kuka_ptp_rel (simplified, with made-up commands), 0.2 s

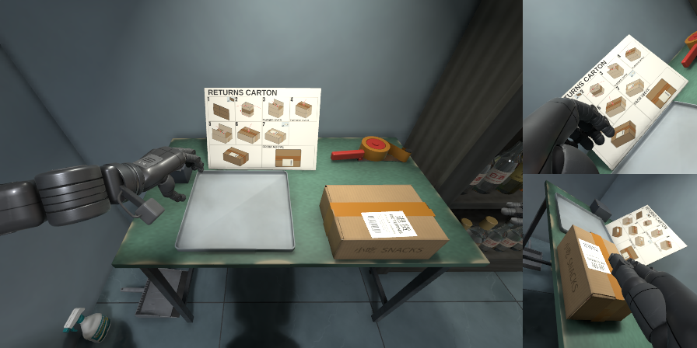R joints 40 92 -50 65 151 -82 -98, 357 -560 940, 14 25 -96, 46 84 28, 30, tips 55 104 75, 27 144 97, 4 154 102, -18 145 98, -40 123 85. L joints 100 73 -101 137 34 -46 67, 448 187 1001, 38 -16 -91, -84 35 -41, 59, tips 15 -10 124, 21 -84 125, 3 -84 125, -12 -84 122, -27 -87 109. Torso joints 271. Base. Head 3 41. Camera 104 3 1365, 72 5 -69, 6 -100 0

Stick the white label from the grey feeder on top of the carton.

END
